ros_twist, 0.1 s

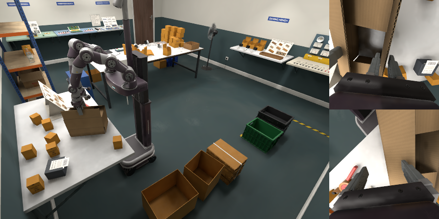R 375 -93 1004, -12 6 -99, 47 88 0, 94. L 452 67 1017, 0 0 -100, 47 88 0, 25. Base. Camera 597 1332 1854, -51 -63 -59, -79 61 3

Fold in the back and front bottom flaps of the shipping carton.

right_twist: {linear: {x: 0.016, y: 0.018, z: -0.113}, angular: {x: 0.00, y: 0.00, z: 0.00}}
right_gripper: {position: 0.094}
left_twist: {linear: {x: 0.000, y: 0.003, z: 0.016}, angular: {x: 0.00, y: 0.00, z: 0.00}}
left_gripper: {position: 0.030}
cmd_vel: {linear: {x: 0.000, y: 0.000}, angular: {z: 0.00}}
